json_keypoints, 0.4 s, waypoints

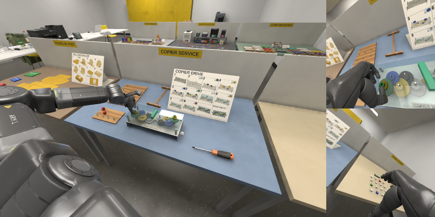R 405 -411 223, 42 2 -91, 91 5 42, 96, tips 15 -12 123, 21 106 124, 4 106 125, -13 107 122, -28 104 102. L 418 542 117, 9 -11 -99, -76 -64 0, 14, tips 17 -27 107, 17 -67 108, 7 -44 74, -10 -40 67, -22 -39 60. Base. Head 37 38. Camera 77 53 597, 61 47 -64, 60 -80 -2
{"right": {"points": [354.3, -413.5, 331.9, 352.3, -413.6, 198.6, 457.4, -408.4, 247.5], "thumb": [15.0, -12.1, 123.1], "index": [21.1, 105.7, 124.2], "middle": [4.0, 106.3, 125.3], "ring": [-12.5, 106.7, 121.6], "little": [-28.2, 104.4, 102.2]}, "left": {"points": [406.6, 554.9, 235.5, 404.8, 531.2, 116.7, 430.6, 553.0, 116.7], "thumb": [17.2, -26.7, 107.0], "index": [17.2, -66.8, 107.9], "middle": [6.6, -44.0, 73.8], "ring": [-10.0, -40.0, 66.6], "little": [-21.6, -39.4, 59.6]}, "base": [0.0, 0.0, 0.000], "head": [0.645, 0.662]}

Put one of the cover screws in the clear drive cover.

{"right": {"points": [354.1, -413.4, 331.8, 352.1, -413.5, 198.6, 457.1, -408.3, 247.5], "thumb": [14.9, -12.0, 123.1], "ring": [-12.6, 106.7, 121.6]}, "left": {"points": [348.7, 679.3, 204.4, 338.0, 667.9, 84.4, 361.4, 688.6, 84.4], "thumb": [17.0, -28.0, 106.2], "index": [17.8, -65.7, 107.4], "middle": [6.6, -44.0, 74.0], "ring": [-10.0, -40.0, 65.6], "little": [-21.4, -39.5, 59.6]}, "base": [0.1, 0.0, 0.000]}
